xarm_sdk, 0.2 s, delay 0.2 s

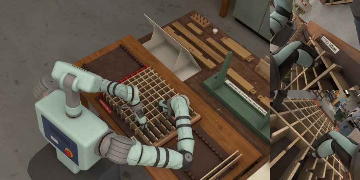R 476 -158 46, -1 1 -100, 19 98 0, 6, tips 13 29 105, 18 47 106, 4 48 106. L 329 -130 46, 1 0 -100, 19 98 1, 6, tips 13 -29 105, 18 -47 105, 3 -47 106. Base. Camera -418 -753 1585, 46 41 -78, 66 -75 0
right.set_servo_cartesian([476.5, -158.1, 45.7, 179.8, -0.7, 169.1])
right.set_gripper_position(63)
right.move_thumb(12.8, 28.9, 104.8)
right.move_index(18.1, 47.4, 106.2)
right.move_middle(3.8, 47.6, 105.6)
left.set_servo_cartesian([329.2, -130.0, 45.5, 179.7, 0.6, 168.8])
left.set_gripper_position(62)
left.move_thumb(13.0, -28.6, 104.9)
left.move_index(18.0, -47.0, 104.8)
left.move_middle(3.4, -47.2, 105.9)
base.move(0.0, 0.0, 0.0)

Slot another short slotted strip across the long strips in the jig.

right.set_servo_cartesian([471.6, -179.4, 78.5, 179.8, -0.6, 169.1])
right.set_gripper_position(124)
right.move_thumb(12.7, 27.3, 104.8)
right.move_index(18.2, 52.3, 105.2)
right.move_middle(3.7, 51.7, 105.7)
left.set_servo_cartesian([326.1, -141.0, 95.3, 180.0, 0.2, 168.3])
left.set_gripper_position(216)
left.move_thumb(12.9, -22.5, 103.9)
left.move_index(18.0, -55.2, 105.1)
left.move_middle(3.4, -56.2, 105.0)
base.move(0.1, 0.0, 0.0)
